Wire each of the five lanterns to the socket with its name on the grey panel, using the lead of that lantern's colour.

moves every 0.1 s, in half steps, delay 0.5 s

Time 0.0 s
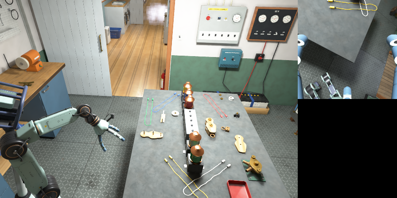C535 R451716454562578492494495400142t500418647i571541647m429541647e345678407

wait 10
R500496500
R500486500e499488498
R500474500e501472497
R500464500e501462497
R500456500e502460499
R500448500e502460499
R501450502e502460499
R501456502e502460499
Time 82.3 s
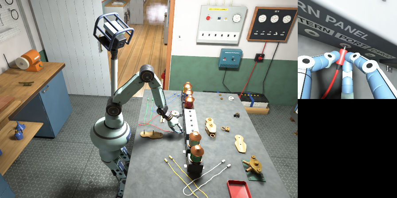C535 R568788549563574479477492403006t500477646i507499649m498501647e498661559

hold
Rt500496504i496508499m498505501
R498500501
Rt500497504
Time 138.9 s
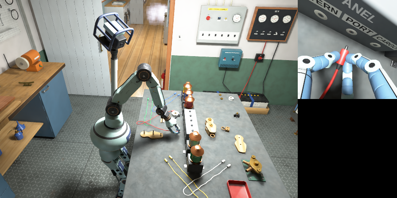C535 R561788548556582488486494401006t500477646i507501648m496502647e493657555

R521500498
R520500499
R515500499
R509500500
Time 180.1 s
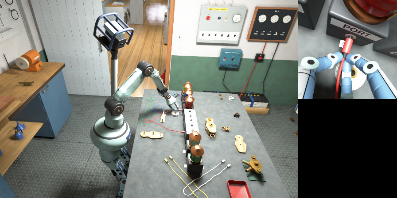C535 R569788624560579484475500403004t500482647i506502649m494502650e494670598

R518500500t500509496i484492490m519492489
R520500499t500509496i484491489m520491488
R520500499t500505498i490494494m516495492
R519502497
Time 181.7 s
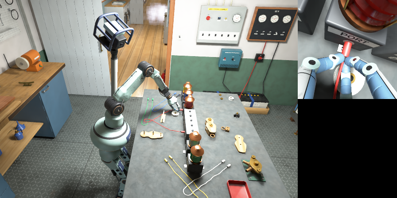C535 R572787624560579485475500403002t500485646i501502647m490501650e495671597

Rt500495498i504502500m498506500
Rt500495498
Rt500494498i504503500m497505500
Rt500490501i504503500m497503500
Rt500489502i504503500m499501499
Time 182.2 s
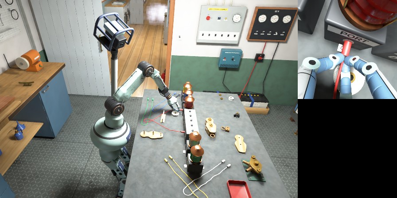C535 R571787624560579484475500403001t500485646i501501647m491500650e495671597

Rt500492503i502501500
Ri501500499m502499498
Rm502499498
Rm502499498
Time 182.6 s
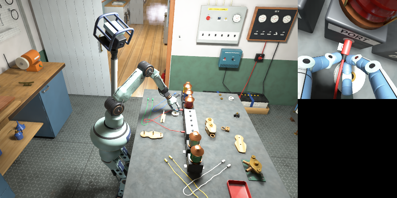C535 R571788624560579484475500403009t500479644i505503647m490505650e495671598

hold
Rm501500499
hold
R500498500
R499486498
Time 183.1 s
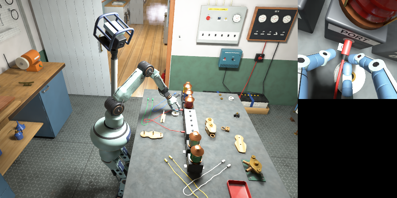C535 R571788624560579484475500403019t500468647i508505646m491505647e495671598

R499470498
R499454512500496500500
R503448532500490500500
R506462571500480500500
R509482605498470501500
R511494622498460501500
R511498622498456501500
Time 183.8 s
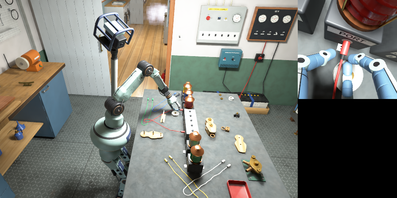C535 R571786624560579484475500403018t500468647i509505646m492505646e493669596

R511500617498454501500
R509502614498456501500
R510506615500456500500
R511512613500458500500
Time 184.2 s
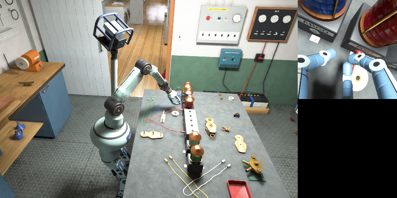C535 R572776638561579492489499401018t500468647i509505646m492505646e490668599

R510520602500466500500
R510526589500474500500
R508524565500482500500
R505520542502490499500
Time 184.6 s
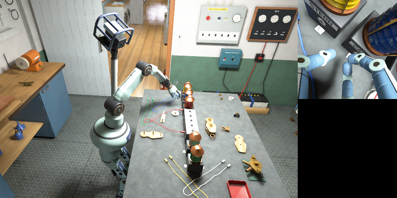C535 R574776664560580510521497402018t500468647i509505646m492505646e491675607

R503510519
R500502504502498499500
hold
hold
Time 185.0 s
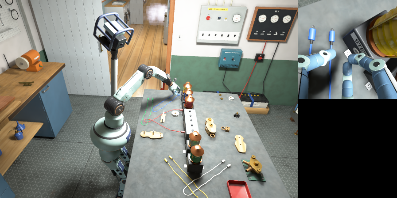C535 R576780688555580524546496411018t500468647i509505646m492505646e494687615

R502502499
hold
R506506504500496500500
R516514514500490500500
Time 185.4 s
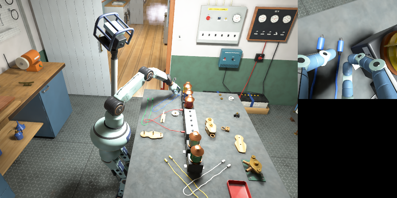C535 R576783693554580527550496413018t500468647i509505646m492505646e495692618

R524524522500488500500
R527528527500490500500
R520526522500494500500
R510522511
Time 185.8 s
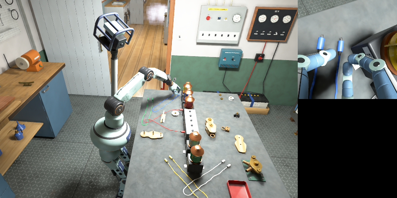C535 R576783693554580527550496413018t500468647i509505646m492505646e495692618

R505516502i501502501
R503518501i502504502
R501518502i503506503
R500522504i503507503
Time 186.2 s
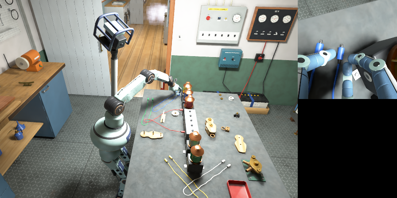C535 R581787698551580531556496417018t500468647i509505646m492505646e498700619

R499518503i503506502
R500518500i502503501m498499501
R501514497i501500499
Ri501497498m498500501
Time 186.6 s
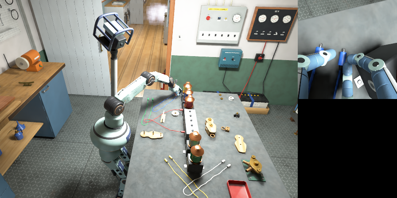C535 R582791699552580531557495418017t500468647i508504646m492505646e499705621

Ri501496498m495501502
R502506499i500495498m493501503
Rm491502504
R502508499t500505500i496500501m502498501
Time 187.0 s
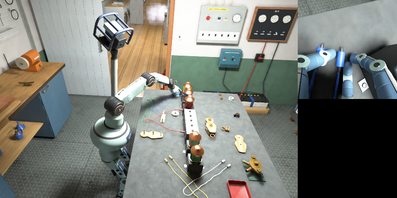C535 R581795700552580531557495418020t500468647i510508649m493505646e499707621

R502512499
R500514500t500505500i496501501m503498501
Rt500505500i495499500
R501516497t500505500i495499499
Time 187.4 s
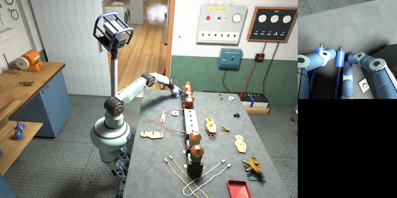C535 R582795700552580532557496418017t500468647i510503646m494504646e499708621

R501518497t500506500
R501520497497500499500t500510496i484493490m512491491
Rt500520491i472486479m524485480
R503520496t500527485i465482467m532480468
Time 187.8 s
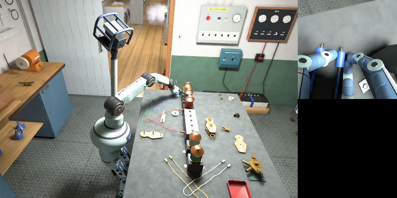C535 R582795700551580532557496418013t500471647i509503648m496504647e499708621

Rt500525487i465484469m531482470
hold
hold
hold
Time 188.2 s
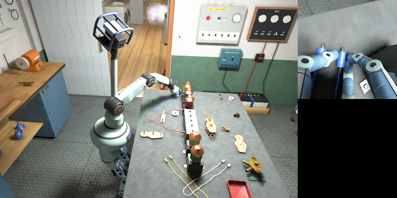C535 R581795700552579533557497418010t500474647i508502648m496503647e499708621

hold
hold
hold
R496504497
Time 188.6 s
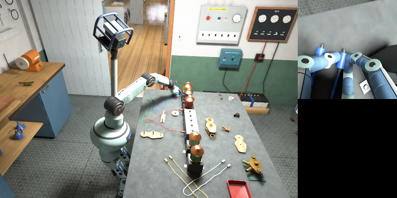C535 R582796700552579533557497418006t500478645i508499647m499502645e499708621

R490490498t500521490i466486472m527482474
R483464497498504501500t500520491i468487474m526483476
R475438490498512501500t500515494i473490481m521486483
R465428470500522500500t500512495i476492484m518488486
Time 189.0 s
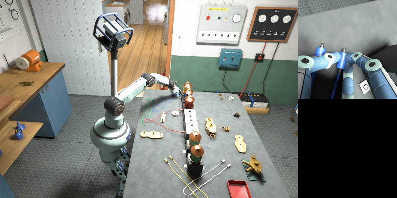C535 R582796700552579533557497418006t500478644i508499647m499502645e499708621

R459436449500532500500t500513495m519488485
R460456428500538500500
R465476415498542501500t500515493i474490481m521487482
R467490402498548501500t500517492i472489479m523485480
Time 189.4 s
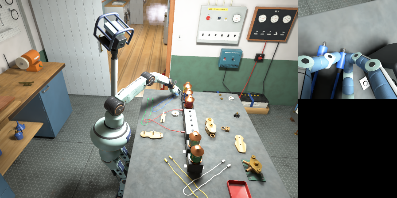C535 R580792700552580531556496417006t500478645i508499647m499502645e498704621

R469500397497550499500t500518492i471489478m524485479
R475510392497548499500
R486520391498544501500
R509534415498534501500
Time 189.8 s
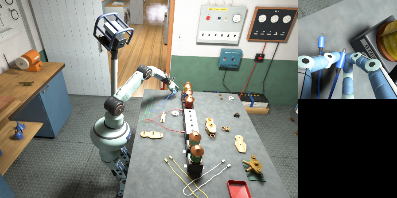C535 R573780691557579522541496409006t500477645i508499647m498502646e491686617

R529542446498522501500
R532536475t500515493i474490481m521486482
R524526490t500511495i478493486m517489487
R513512498
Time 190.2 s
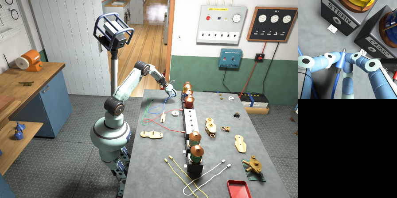C535 R566778666562579499503496400006t500477645i508499647m498502646e487676612

hold
Rt500512495
hold
Ri477492485
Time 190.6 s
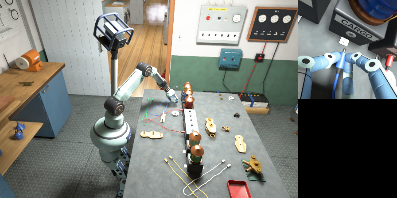C535 R570786653560579488486496401006t500477645i508499647m498502646e492679611

R509500500500506496500t500513495m518488486
R520500499500510491500
R521500498498510492500
R519500497499508494500
R515498499500504496500
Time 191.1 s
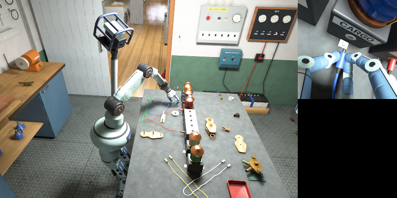C535 R572787653560579488486496401006t500477645i508499647m498502646e493681611

R511500499
R509500500
R506500499
hold
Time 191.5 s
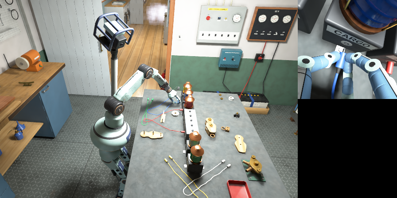C535 R576787653563576484480496402006t500477646i508499647m498502646e494684612

Rt500515493i475491482m521487483
Rt500517492i472490480m523486481
Rt500519491i470488477m525484478
hold
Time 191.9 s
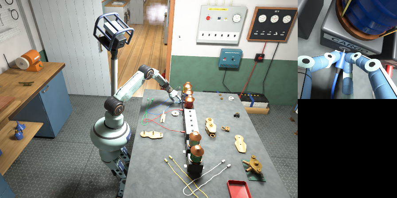C535 R578787653564575483479496402006t500477646i507499647m498502646e495685613

hold
R506502499
R509502500
R511500499
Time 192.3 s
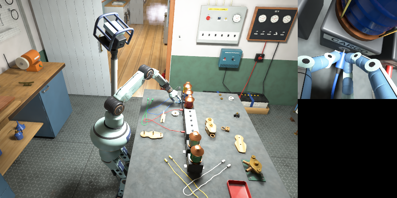C535 R578787653564575483479496402006t500477645i507499647m498502646e495685613

R513500498
hold
hold
R499506498t500511495i475496483m521486482
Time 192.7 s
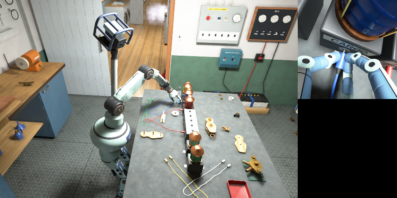C535 R578787653564575483479496402005t500478645i507499647m498502646e495685613

R496506500i475496483m519484482
R493506499t500495503i496508501m497496501
R493506499t500503499i486502494m507490493
Rt500508497i482500490m512487489
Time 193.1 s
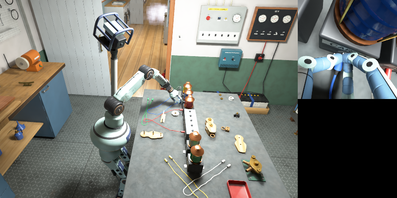C535 R580786653564575483479496402003t500483643i505492644m502502645e496686612

R498500501t500498501i497507501m499495499
Rt500501500i493505498m502493496
Rt500502499i492504497m504492495
Rt500505498i491503496m506491494
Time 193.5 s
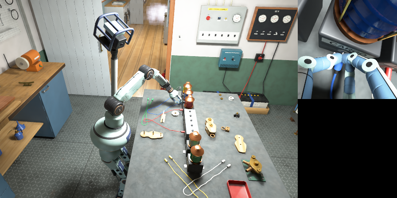C535 R579787652564575483479496402005t500481644i504493644m502505646e496686612

Rt500505498i490502496m507490493
Rt500506498i490502495m508490492
Rt500506498i489501495m509489492
Rt500502500i494504499m504492497
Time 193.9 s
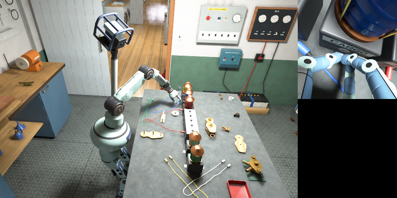C535 R579787652564575483479496402005t500480645i502493644m501505646e495686613

Rt500498501i498507501m500494499
Rm500495499
Rt500502501i503508503m496497500
Rt500502501m496497500
Rt500503501m497496500
Rt500504500
Rt500505500
Rt500505500
Rt500490500i504505501m497501499
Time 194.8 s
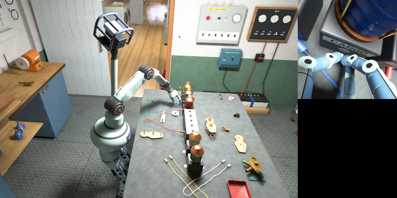C535 R579787652564575483479496402005t500481646i501495644m498507647e495686613

Rt500491499i503505500
Rt500491499m499500499
Rt500489500
hold
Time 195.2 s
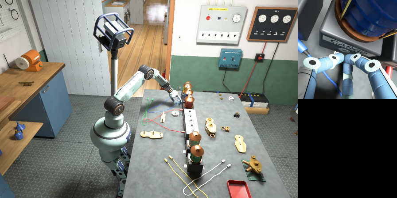C535 R579787652564575483479496402003t500485647i506500646m493505648e495686613

hold
hold
hold
hold
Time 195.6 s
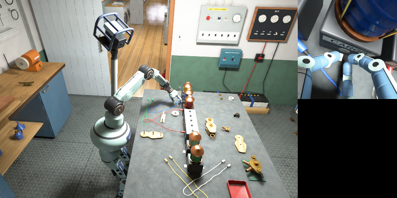C535 R579787652564575483479496402012t500476646i508504646m491505647e495686613

hold
R497500513495508503500
R495500527492518506500
R498504537489524510500
R503508537488526512500
R505518529492520511500
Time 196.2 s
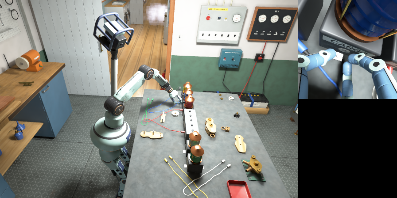C535 R579787652564575483479496402018t500468646i509505646m492505647e495686613

R508522521496510506500
R508520512498504501500
R504518503
R500516500
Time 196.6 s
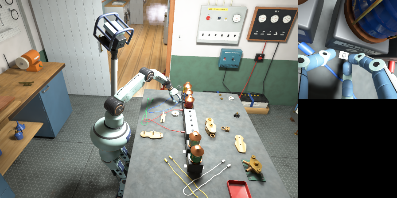C535 R578787658556577469465488407018t500468646i509505646m492505647e496694618

R500516500
hold
hold
R500502500
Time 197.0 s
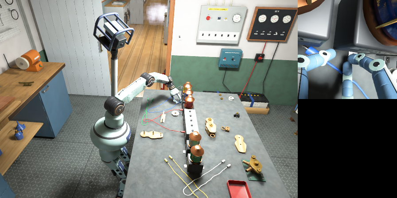C535 R579791662551578463459484410018t500468646i509505646m492505647e497709623

hold
R498502501t500500501
R489502505
R479502512
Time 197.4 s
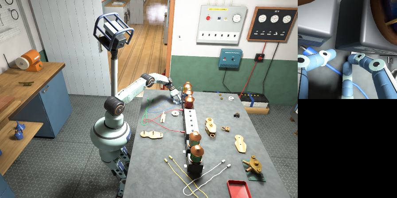C535 R579794662551578463459484410018t500468646i509505646m492505647e497710624

R475502517t500499500
R472502520t500497500
R475502521t500496500
R476502523t500496500
R477500525t500496500
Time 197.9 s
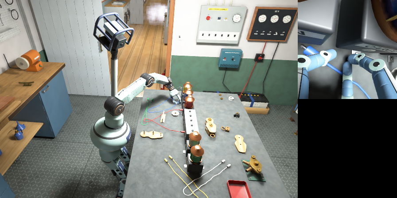C535 R578794662551578463459485410017t500470647i509505646m492505647e497710624

R480496523t500497500
R485486514t500499500
R490476503t500502500
R497470499
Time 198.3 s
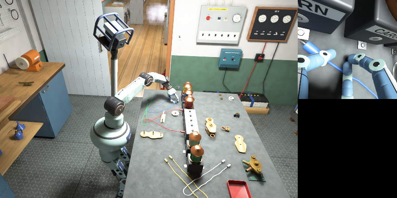C535 R573794667551578463459485410018t500468646i509505646m492505647e494709626

R501468502
R503470505
R503474505
R503486501
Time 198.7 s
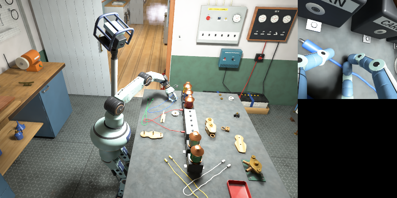C535 R569792671551578463459484410020t500465646i509505646m492505647e492710628

R502496499
hold
hold
R499502503498494496500
